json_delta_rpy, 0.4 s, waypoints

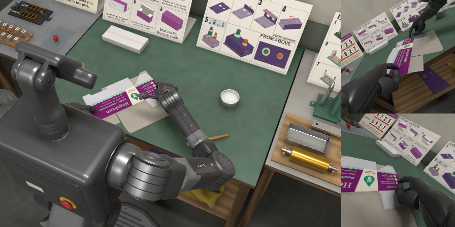R 512 -10 797, 8 24 -97, 92 36 16, 0, tips 33 78 94, 28 110 121, 6 41 64, -9 37 59, -22 37 54. L 285 206 796, 16 -20 -97, -99 3 -17, 0, tips 33 -78 95, 29 -111 121, 5 -40 64, -10 -37 59, -22 -38 55. Base. Camera -319 -427 1976, 54 24 -81, 42 -91 1

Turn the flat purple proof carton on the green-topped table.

{"right": {"position": {"x": 30.6, "y": 25.9, "z": -2.9}, "rotation": {"roll": -0.2, "pitch": 0.4, "yaw": 3.6}, "thumb": {"thumb_x": 0.0, "thumb_y": 0.1, "thumb_z": -0.2}, "index": {"index_x": -2.0, "index_y": -3.1, "index_z": 1.1}, "middle": {"middle_x": 0.0, "middle_y": 0.0, "middle_z": -0.1}, "ring": {"ring_x": 0.0, "ring_y": 0.4, "ring_z": 0.6}, "little": {"little_x": 0.2, "little_y": 0.2, "little_z": 0.1}}, "left": {"position": {"x": -22.0, "y": -81.3, "z": -2.9}, "rotation": {"roll": -0.2, "pitch": 0.9, "yaw": 3.5}, "thumb": {"thumb_x": 0.1, "thumb_y": 0.1, "thumb_z": 0.7}, "index": {"index_x": -0.2, "index_y": 6.7, "index_z": 2.7}, "middle": {"middle_x": 0.1, "middle_y": -0.2, "middle_z": -0.1}, "ring": {"ring_x": -0.1, "ring_y": -0.1, "ring_z": -0.3}, "little": {"little_x": 0.2, "little_y": 0.0, "little_z": 0.0}}}
